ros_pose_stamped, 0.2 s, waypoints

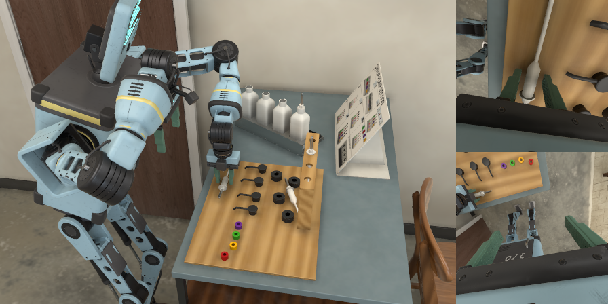R 318 -181 433, 0 0 -100, 0 -100 0, 110. L 382 128 29, 1 0 -100, 100 2 1, 38. Base. Camera 741 -1183 1172, -20 77 -60, 97 23 -4
right_pose: {position: {x: 0.3179, y: -0.1813, z: 0.4326}, orientation: {x: 1.000, y: 0.000, z: -0.001, w: 0.001}}
right_gripper: {position: 0.1100}
left_pose: {position: {x: 0.3815, y: 0.1275, z: 0.0286}, orientation: {x: 0.698, y: 0.716, z: 0.002, w: 0.004}}
left_gripper: {position: 0.0377}
base: {forward: 0.0000, left: 0.0000, turn_left: 0.000}

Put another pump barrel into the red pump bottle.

right_pose: {position: {x: 0.3178, y: -0.1812, z: 0.4327}, orientation: {x: 1.000, y: 0.000, z: -0.001, w: 0.001}}
left_pose: {position: {x: 0.3810, y: 0.1267, z: 0.0576}, orientation: {x: 0.698, y: 0.716, z: 0.001, w: 0.004}}
